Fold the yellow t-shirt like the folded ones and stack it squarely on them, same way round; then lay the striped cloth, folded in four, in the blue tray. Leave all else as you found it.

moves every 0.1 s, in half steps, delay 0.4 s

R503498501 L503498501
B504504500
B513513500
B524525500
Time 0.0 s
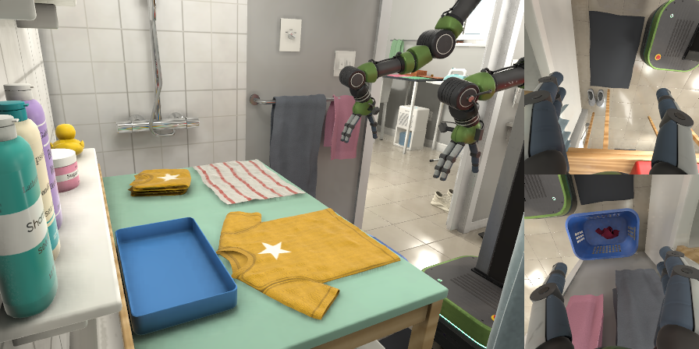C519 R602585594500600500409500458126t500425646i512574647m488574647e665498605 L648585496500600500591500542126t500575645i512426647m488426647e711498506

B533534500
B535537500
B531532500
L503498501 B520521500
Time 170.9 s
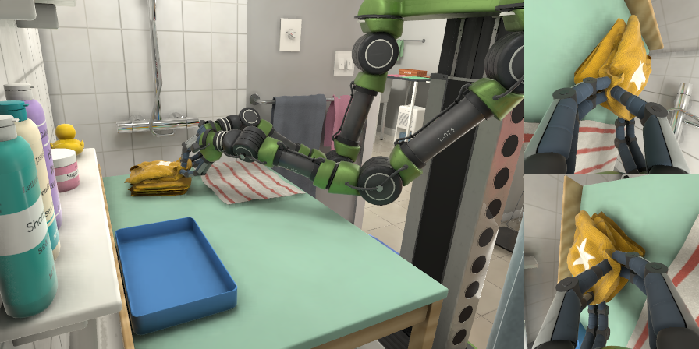C519 R446591527431570484549562561007t500490643i512512645m488516645e572599542 L449591507430568522449430550006t500510643i512487645m488487645e579579459

Rt500502500m500499500 L504496500499500503500t500499500
R505496502 L505496502m500501500
R507496501i500499500 Lt500499500
L505496502
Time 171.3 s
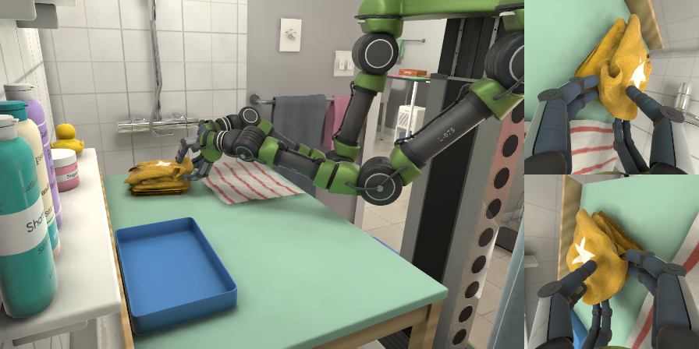C519 R446591527431571484549562561040t500471645i512528647m488528647e572599542 L449591507430568522449430550039t500529646i512473647m488473646e579579459

R507496501
R507496501 L507496501
R510496502 L509496500
R514496502501500497500 L512496501501500497500
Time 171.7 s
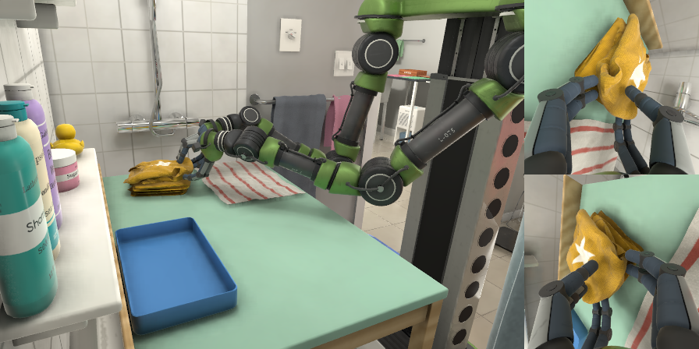C519 R447591527431571484549562561038t500472645i512527647m488527647e572599542 L450591507429567522450430551037t500528646i512473647m488474646e579579459

R520496503 L516496501
R524496503 L521496501500500496500
R531498504501500497500 L526498503
R534496505501500497500 L529496503501500497500
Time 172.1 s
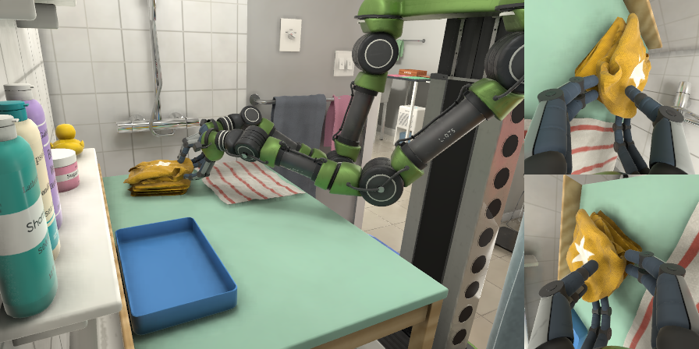C519 R448590527431571484550562561037t500472645i512527647m488527647e573599542 L450590507429567522450430551037t500528646i512473647m488474646e580580459

R537496506501500497500 L533498503501500497500
R538496505500500496500 L535496502501500497500
R536496504 L537496502
R534496505 L538496499500500496500
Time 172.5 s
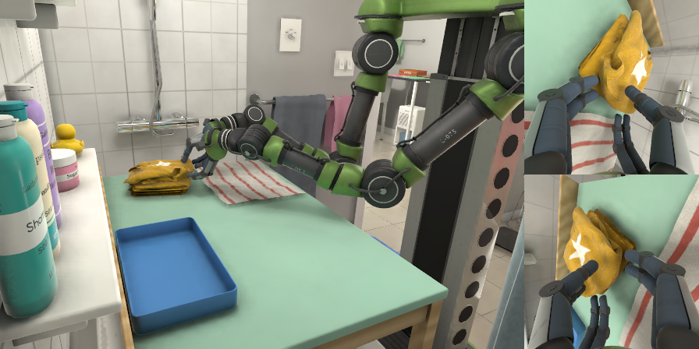C519 R452590528433572484551561561037t500472645i512527647m488527647e575600542 L454590508431568522448431551037t500528646i512473647m488474646e582581459

R530496505501500497500 L538494499
R525496505500498496500 L537496497500500496500
R519492506503498492500 L536494495500500491500
R515488508504496489500 L534488492498498487500
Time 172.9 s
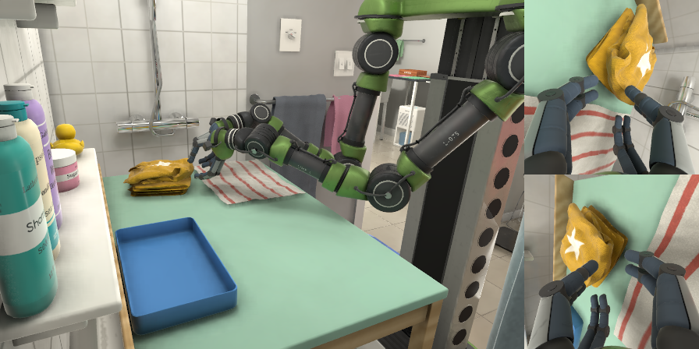C519 R457590529434573484552560561037t500472645i512527647m488527647e579600542 L459590508431569522447432550037t500528646i512473647m488474646e585584458

R510482511506496486500 L537482484498494483500
R506476512505496484500 L540476477497494481500
R505470515507496483500 L543468469497492481500
R505466518507496483500 L545462464497494481500
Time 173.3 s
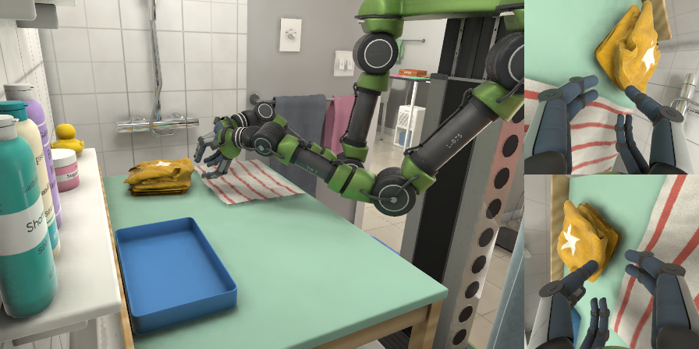C519 R460589530437576484553558562037t500472645i512527647m488527647e580600542 L464589507434572522444434550037t500528646i512473647m488474646e588586458

R502460521507496483500 L545456461497492481500
R498456523506496481500 L547454456499494480500
R494454523504494482500 L550450452499494480500
R493454522505494484500 L547450451497494481500
